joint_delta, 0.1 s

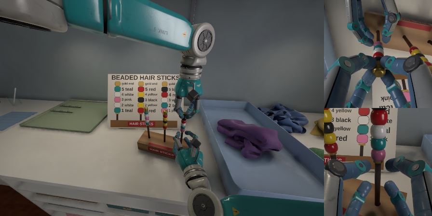R joints 27 18 -80 80 -67 -72 -112, 467 -78 98, 100 8 0, 6 -71 -70, 29, tips 0 -21 123, 22 0 123, 0 21 123, -22 0 123. L joints 87 -1 -82 47 -91 79 -168, 479 -79 196, 0 1 -100, -62 79 0, 12, tips 0 13 123, 12 0 122, 0 -12 123, -13 0 123. Torso joints 562. Base. Head 0 30. Camera 167 0 401, 87 0 -50, 0 -100 0

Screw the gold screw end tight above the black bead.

R485510480531493472490501t500500500i500500500m500501500r500500500 L495504506501507498494488t500495498i496501498m499505498r506501497 B500500500
